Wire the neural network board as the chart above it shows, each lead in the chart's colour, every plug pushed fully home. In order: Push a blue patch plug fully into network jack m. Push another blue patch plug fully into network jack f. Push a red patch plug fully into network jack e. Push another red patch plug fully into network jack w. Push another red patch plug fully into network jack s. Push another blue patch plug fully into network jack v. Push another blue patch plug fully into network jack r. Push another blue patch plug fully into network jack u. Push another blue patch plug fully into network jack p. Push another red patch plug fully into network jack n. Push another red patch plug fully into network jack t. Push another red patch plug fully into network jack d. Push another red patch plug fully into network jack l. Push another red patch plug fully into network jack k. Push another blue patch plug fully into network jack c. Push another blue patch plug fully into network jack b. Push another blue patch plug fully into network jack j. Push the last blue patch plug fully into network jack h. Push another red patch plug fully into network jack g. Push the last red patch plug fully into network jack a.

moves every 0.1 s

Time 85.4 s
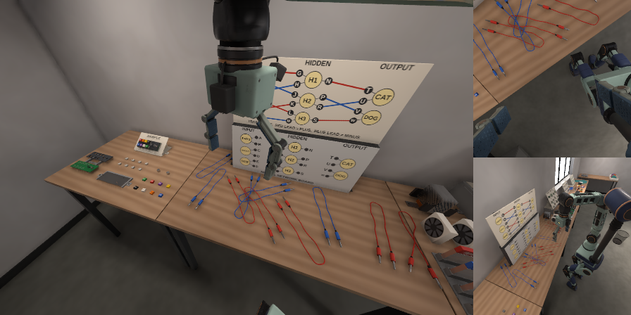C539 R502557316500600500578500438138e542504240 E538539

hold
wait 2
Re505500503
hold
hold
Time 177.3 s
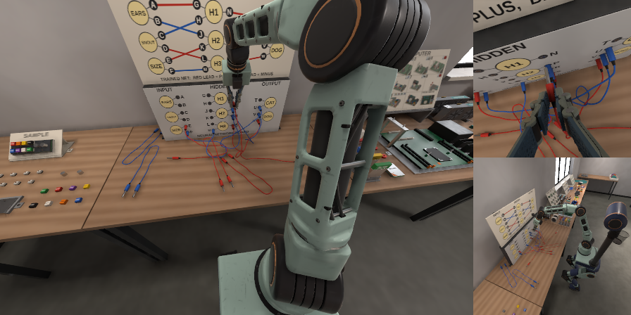C547 R498587412495593538599500514013e533511304 E493547

R500501506500499500500
R500501511500498500500
R499501512
R499500509
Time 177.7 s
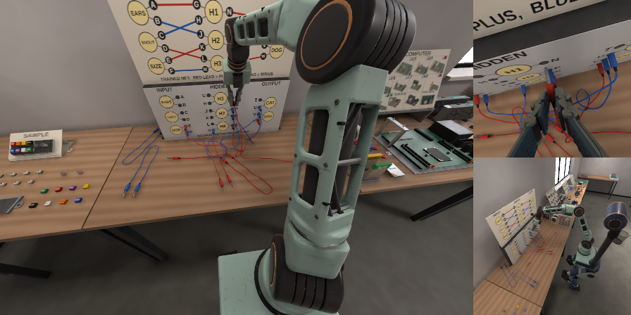C547 R498588415494593537599500516013e533513307 E493547

R499499508
R499500509
R498500511
R498500512502500500500
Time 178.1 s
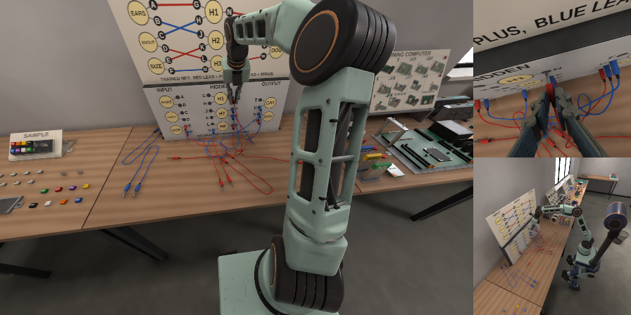C547 R497588419494593537599500515013e533516311 E493547

R498500511
R498500513503500501500
R498500513
R498499515
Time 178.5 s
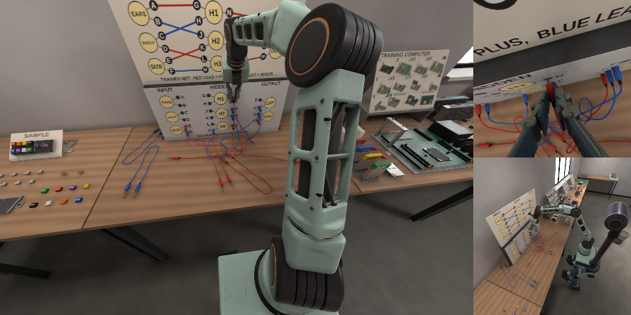C547 R497588423494592538599500515013e532518315 E493547

R498500514
R498499511
R499499507501500500500
R499499503501500500513
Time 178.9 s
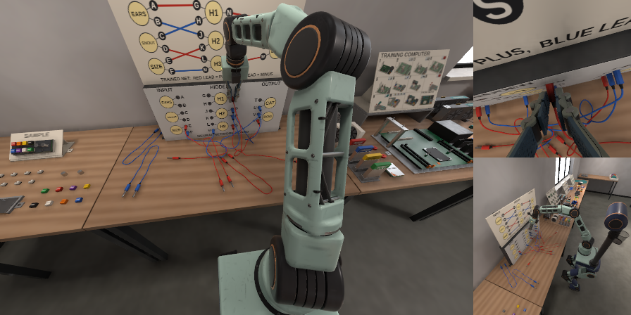C547 R497588425494593537599500515013e531519317 E493547

R500499501501500500500
R500500499
hold
hold
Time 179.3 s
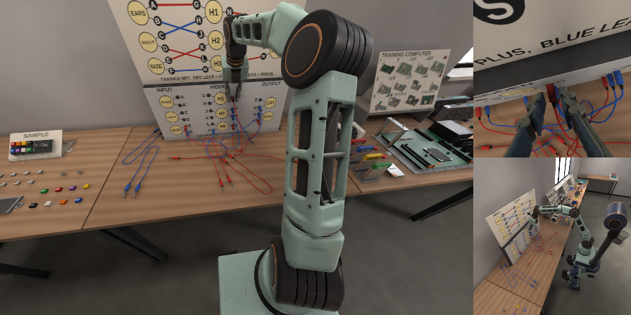C547 R497588424494593537599500515026e532519316 E493547

hold
hold
hold
R501491492
R502484483
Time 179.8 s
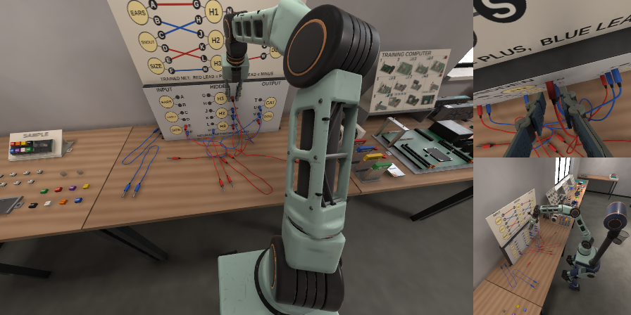C547 R497586423494593538599500515026e532518314 E493547

R505483469500502500500
R508490460499506500500
R519501456499515500500
R531513460499525500500
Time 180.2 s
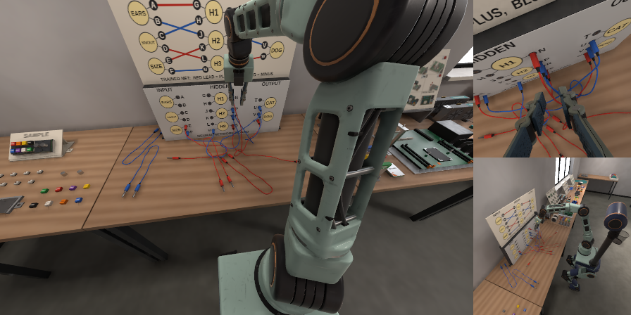C547 R502582407499592538600500504026e532508298 E493547

R541521469499531500500
R545525475499533500500
R548527480499534500500
R548527483499534499500
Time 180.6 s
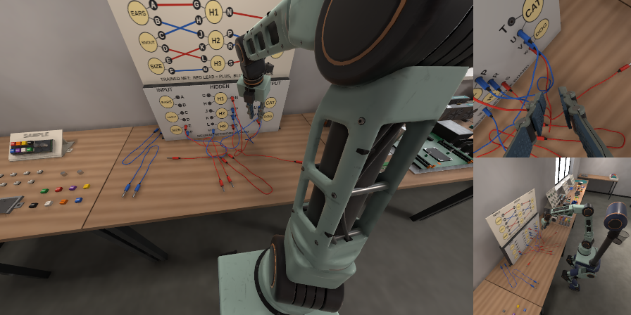C547 R524594394518592533587501450026e531505288 E493547

R548527485499533499500e505503508
R549529485499534500500
R550529486499534500500
R548530486499534500500
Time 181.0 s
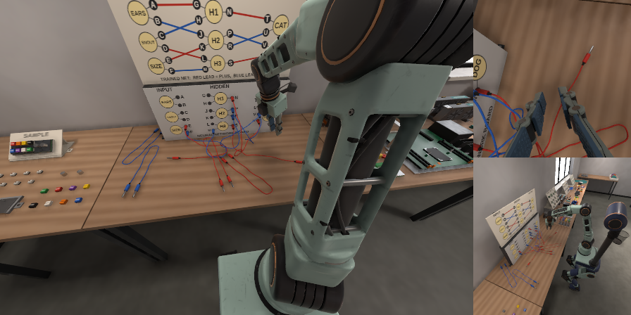C547 R543605388531593521556500417026e533506293 E493547

R548531487500534500500
R546531488500533499500
R543532489499532499500
R539533489500530499500
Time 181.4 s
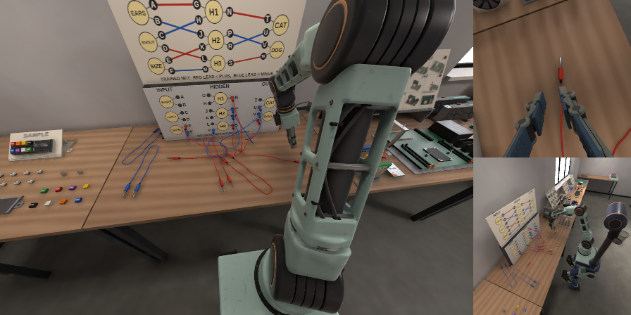C547 R565621382538593500502499400026e536511303 E493547

R532532491500523500500
R524528493500515500500
R515525496500508499500
R508521498
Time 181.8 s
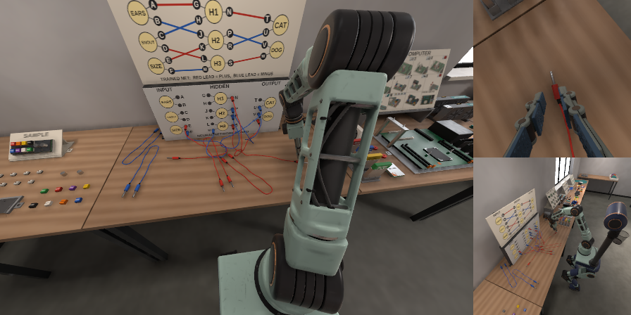C547 R575633379538592493482499402026e539517312 E493547

R503511499
hold
hold
hold
